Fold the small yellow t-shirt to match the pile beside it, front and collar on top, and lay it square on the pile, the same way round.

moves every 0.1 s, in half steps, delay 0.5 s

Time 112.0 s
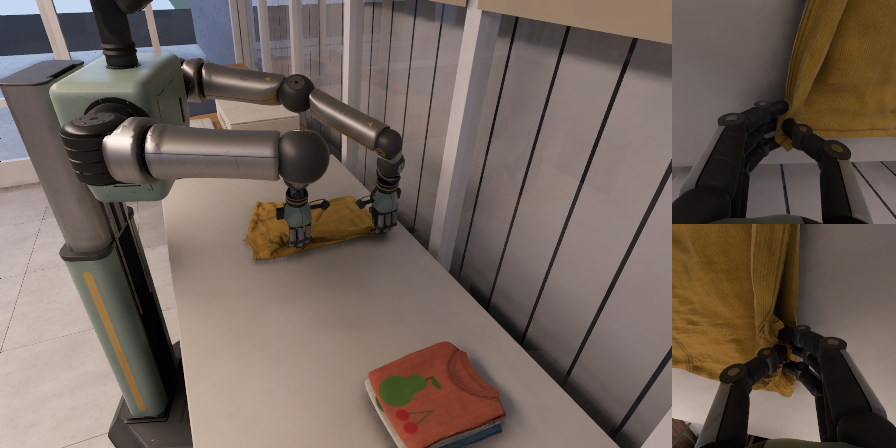C533 R470675498492599515543517411000t500495643i523501644m500512648r477501644e482573420 L533677517494599512458486590001t500506642i523495644m500488647r477495644e472578534

R508488479493500497500 L499498494496500498500
R510492478493500497500 L500496496496498498500
R509498476 L498498497494500499500
R507500477496500498500 L496500498493500497500
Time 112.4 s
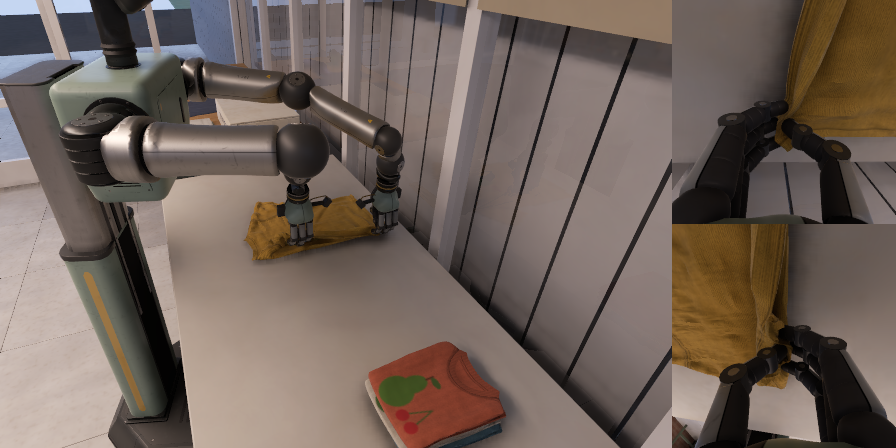C533 R472670494494599512543514411000t500495643i523501644m500512648r477501644e482568419 L533676516496599510458489590001t500506642i523495644m500488647r477495644e472577536

R508502479493500497500 L496500498
R510504478493500497500 L499500498496500498500
R510508475493500497500 L498504497496500498500
R509510473 L496504498496500498500
